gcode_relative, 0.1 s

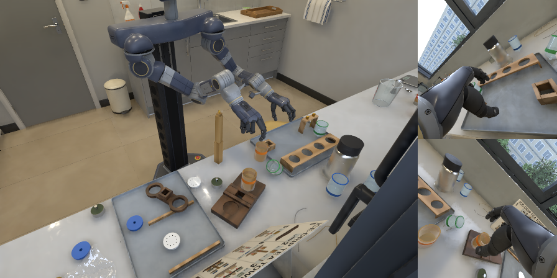R 598 -44 230, 19 0 -98, 98 7 19, 75, tips 15 2 125, 24 93 126, 7 93 125, -10 41 66, -21 40 59. L 542 281 121, 42 5 -91, -90 -11 -42, 72, tips 15 -3 124, 24 -90 125, 6 -90 125, -10 -40 66, -21 -39 60. Base. Camera 1023 -638 800, -58 50 -64, 66 75 -1

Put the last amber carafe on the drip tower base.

T1 G91 G1 X-4.4 Y21.1 Z-19.1 A-0.2 B2.6 C0.2 S77.8
T2 G91 G1 X0.0 Y0.0 Z0.0 A0.0 B0.0 C0.0 S71.8
